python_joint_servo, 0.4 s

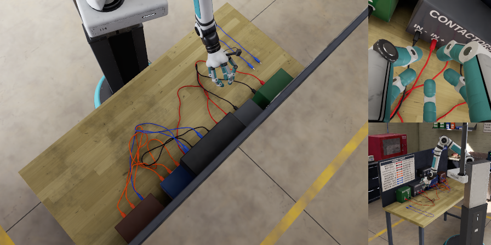R joints -57 45 124 52 -38 96, 447 376 200, 69 17 -71, 2 -98 -22, 41, tips 0 -29 147, 27 -9 147, 17 23 147, -16 23 147, -27 -9 147. Torso joints 932. Base. Camera 894 -44 1351, -27 15 -95, 37 93 4
arm.servo_j([-0.995, 0.793, 2.161, 0.899, -0.660, 1.681])
arm.gripper.move(0.041)
arm.move_thumb(0.000, -0.029, 0.147)
arm.move_index(0.027, -0.009, 0.147)
arm.move_middle(0.017, 0.023, 0.147)
arm.move_ring(-0.016, 0.023, 0.147)
arm.move_little(-0.027, -0.009, 0.147)
torso.move(0.932)
base.move(0.000, 0.000, 0.000)

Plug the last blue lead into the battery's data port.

arm.servo_j([-1.160, 0.930, 1.947, 1.197, -0.629, 1.530])
arm.move_middle(0.016, 0.023, 0.147)
arm.move_ring(-0.017, 0.023, 0.147)
arm.move_little(-0.026, -0.009, 0.147)
